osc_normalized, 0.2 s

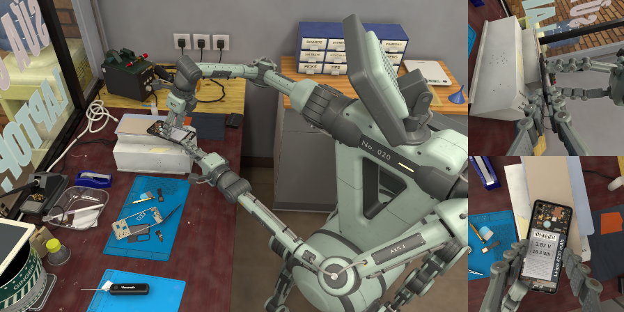R 311 -598 163, 12 -31 -94, -94 -35 0, 57. L 316 -521 138, -4 -100 0, 0 0 100, 6. Camera 790 231 910, -49 -55 -68, -75 66 0

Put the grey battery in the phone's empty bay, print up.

[-0.001, 0.000, -0.011, 0.000, 0.000, 0.000, -0.25, 0.000, 0.000, 0.000, 0.000, 0.000, 0.000, 0.99]
